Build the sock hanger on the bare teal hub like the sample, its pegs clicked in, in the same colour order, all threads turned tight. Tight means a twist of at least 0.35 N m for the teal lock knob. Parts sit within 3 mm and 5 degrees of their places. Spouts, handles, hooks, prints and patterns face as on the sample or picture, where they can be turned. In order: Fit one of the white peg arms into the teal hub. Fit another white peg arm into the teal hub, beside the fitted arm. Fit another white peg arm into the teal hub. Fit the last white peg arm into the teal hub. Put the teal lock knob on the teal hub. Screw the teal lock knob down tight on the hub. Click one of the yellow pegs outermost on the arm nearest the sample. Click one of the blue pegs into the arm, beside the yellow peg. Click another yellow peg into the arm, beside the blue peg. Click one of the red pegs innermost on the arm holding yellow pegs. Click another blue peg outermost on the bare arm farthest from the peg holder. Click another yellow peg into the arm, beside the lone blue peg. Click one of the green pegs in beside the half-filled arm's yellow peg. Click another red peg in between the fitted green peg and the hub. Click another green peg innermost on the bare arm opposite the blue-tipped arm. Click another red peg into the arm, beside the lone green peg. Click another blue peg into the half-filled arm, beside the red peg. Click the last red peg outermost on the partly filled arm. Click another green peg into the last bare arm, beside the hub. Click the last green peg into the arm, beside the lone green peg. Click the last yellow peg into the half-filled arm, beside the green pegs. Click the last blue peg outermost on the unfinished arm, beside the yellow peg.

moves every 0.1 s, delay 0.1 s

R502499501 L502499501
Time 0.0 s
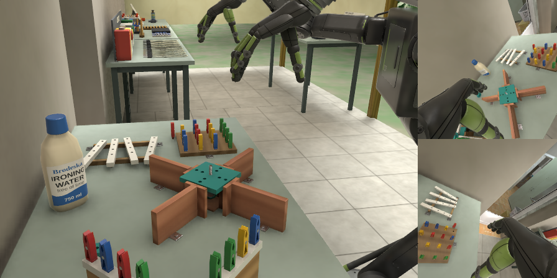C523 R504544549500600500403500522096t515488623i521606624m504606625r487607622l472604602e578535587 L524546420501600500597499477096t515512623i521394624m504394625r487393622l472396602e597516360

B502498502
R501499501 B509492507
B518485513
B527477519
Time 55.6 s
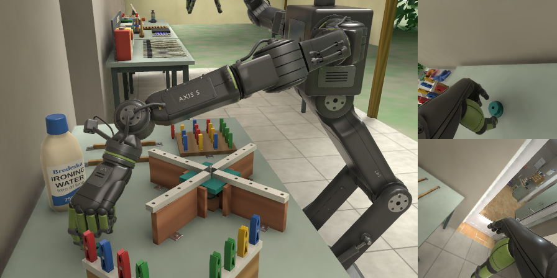C523 R493527629500600500400500493096t515488623i521606624m504606625r487607622l472604602e553532670 L443612386500600500555500584026t515482624i515425625m506457575r490460566l479461560e529542424

L500512499500502500500
L501513500
L501509500t500494500i500504501
L501504500
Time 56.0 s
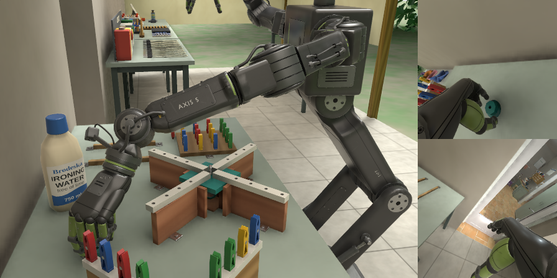C523 R493527629500600500400500493096t515488623i521606624m504606625r487607622l472604602e553532670 L443617386500600500556500583026t515482624i515425625m506457575r490460566l479461560e528545425

Lt500495500i500504500
Lt500495500i500507500
Lt500496500
Lt500496500i500506500
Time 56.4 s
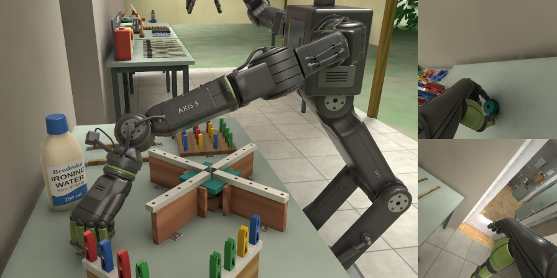C523 R493527629500600500400500493096t515488623i521606624m504606625r487607622l472604602e553532670 L443618386500600500556500583016t515475625i516431626m506457574r490460566l479461560e528545425

Lt500496499i500505499l500500499
Lt501491497i501509497m500500497r500500498l500500498
Lt501486496i502514496r500500497l501500497
Lt501485496i502514496m500500497r500500497
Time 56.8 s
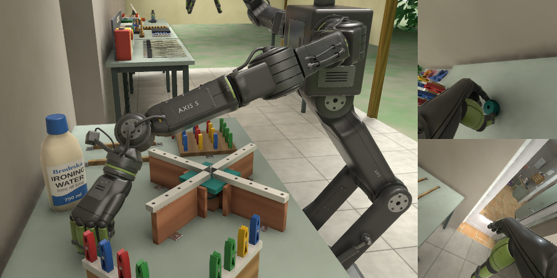C523 R493527629500600500400500493096t515488623i521606624m504606625r487607622l472604602e553532670 L443618386500600500556500583014t515474624i516433625m506456572r490460564l479461558e528545425

L501496500m500500497r500500497l501499497
L501487500m500500497r500500497
L501476500m500500497r500500497l500500498
L502465500m500500497r500500497l500500498
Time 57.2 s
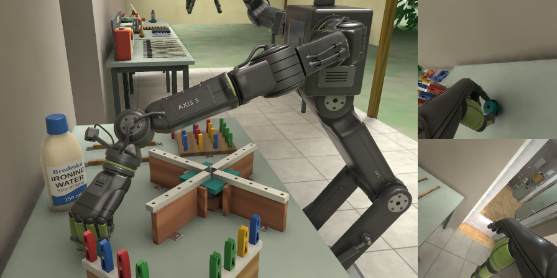C523 R493527629500600500400500493096t515488623i521606624m504606625r487607622l472604602e553532670 L443613386500600500556500583013t515473624i516433625m506456569r490460561l479460555e529543424

L502459500
L501457501m500500497r500499497l500499498e505478497
L501462501
L501469500m500500497l500499498
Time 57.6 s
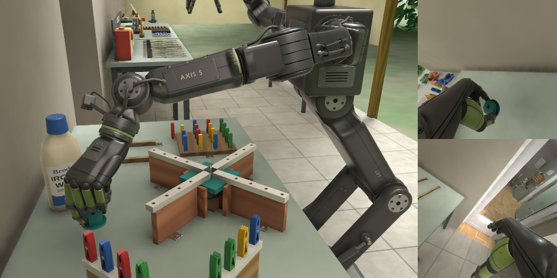C523 R493527629500600500400500493096t515488623i521606624m504606625r487607622l472604602e553532670 L443596386500600500556500583013t515473624i516433625m506456565r490459558l478459552e532534422

L501479500
L501489500m500499498r500499499l500499499
hold
hold
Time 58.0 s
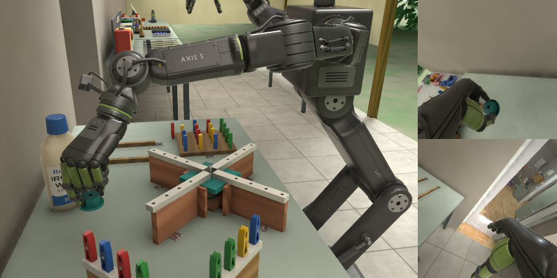C523 R493527629500600500400500493096t515488623i521606624m504606625r487607622l472604602e553532670 L443590386500600500556500583014t515473624i516433625m506456563r490459557l478458551e532532421

Lr499498499
B496504498
B487512495
B476521492
B467529489
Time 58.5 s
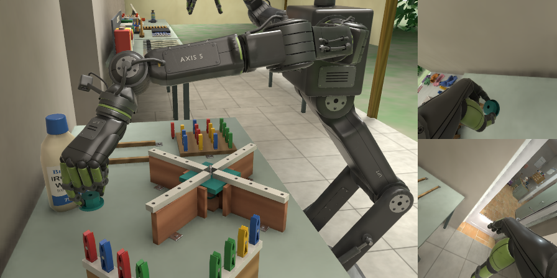C523 R496528628501600500400501494096t515488623i521606624m504606625r487607622l472604602e560532666 L444590386501600500557500582014t515473624i516433625m506455563r490457556l478458551e537532417

B460536486
B456539485
B456539485
B458538485
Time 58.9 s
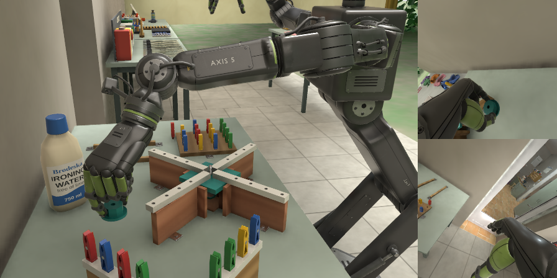C523 R521526615499600500400499498096t515488623i521606624m504606625r487607622l472604602e585532651 L459590375500600500560500580014t515473624i516433625m506455563r490457556l478458551e551532404

B463533486
L499500502 B471526489
B480518493
B490509497
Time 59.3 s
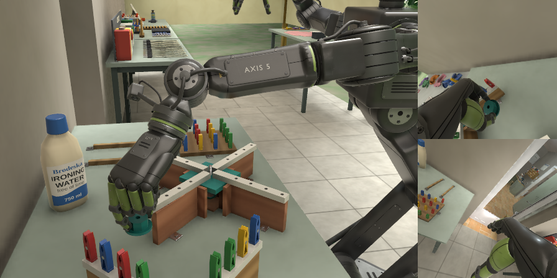C523 R540526604500600501400500502096t515488623i521606624m504606625r487607622l472604602e604532640 L468590368500600500563500577014t515473624i516433625m506455563r490457556l478458551e560532395

hold
hold
hold
hold
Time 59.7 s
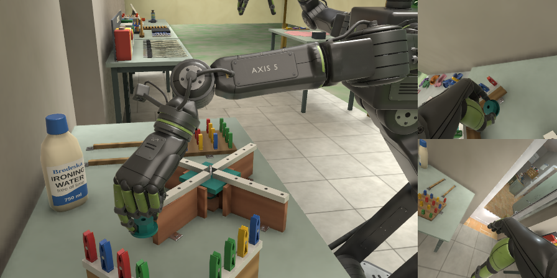C523 R541527605500600500400500502096t515488623i521606624m504606625r487607622l472604602e604533640 L468590368500600500564500577014t515473624i516433625m506455563r490457556l478458551e560532395

hold
hold
Lt502486497
hold
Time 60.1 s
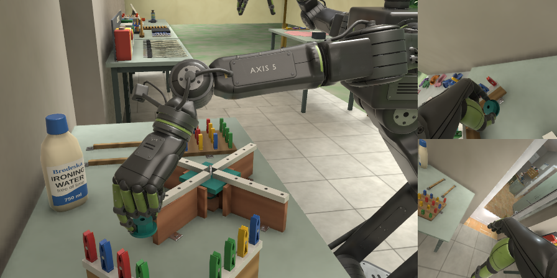C523 R541527604500600500400500502096t515488623i521606624m504606625r487607622l472604602e604532640 L469590367500600500564500577014t515473624i516433625m506455563r490457556l478458551e561532394

hold
L505496510
L511494521500498500500
L515494531500490500500
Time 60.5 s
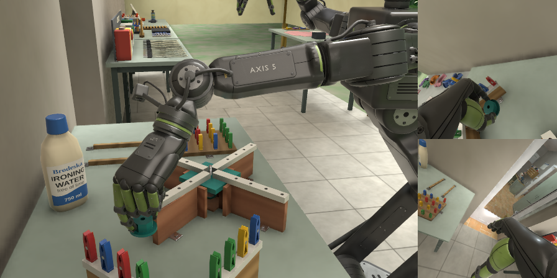C523 R540527604500600500400500502096t515488623i521606624m504606625r487607622l472604602e604532640 L469590369500600500564500577014t515473624i516433626m506455563r490457556l478458551e562531394

L517497538500481500500
L517498542500474500500
L517499542500470500500e482492517
L517499543501468500500e480492521
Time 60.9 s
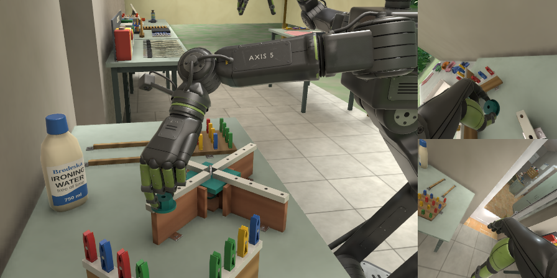C523 R541527604500600500400500502096t515488623i521606624m504606625r487607622l472604602e604532640 L477589387500600500537500593014t515473624i516433625m506455563r490457556l478458551e560527395

L518499542501468500500
L519499541500468499500
L518499541501468499500
L518500541501468500500
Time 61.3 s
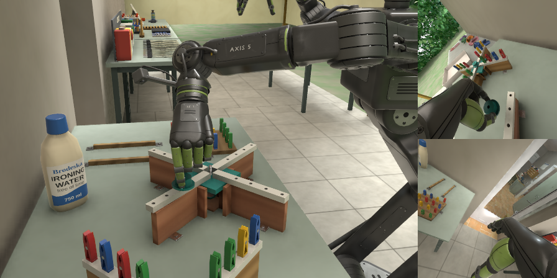C523 R541527605500600500400500502096t515488623i521606624m504606625r487607622l472604602e604533640 L485589405500600499489501599014t515473624i516433625m506455563r490457556l478458551e552527405

L518500542501468499500e481498528
L518500542501469499500e483491529
L517500540501473500500e486488527
L515503533501483499500e492490520
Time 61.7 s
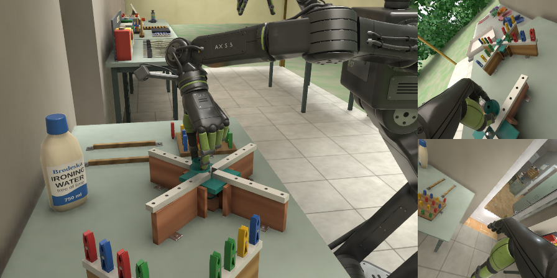C523 R541527605500600500400500502096t515488623i521606624m504606625r487607622l472604602e604532640 L492589423500600499446500584014t515473624i516433625m506455563r490457556l478458551e546524416

L512505524e495495512
L507504513
hold
L501500500
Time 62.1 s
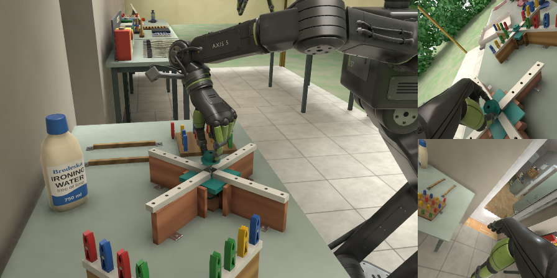C523 R541527605500600500400500502096t515488623i521606624m504606625r487607622l472604602e604532640 L496591432500600500438500578014t515473624i516433625m506455563r490457556l478458551e545523419

hold
L501500500
L500503499
L500505498
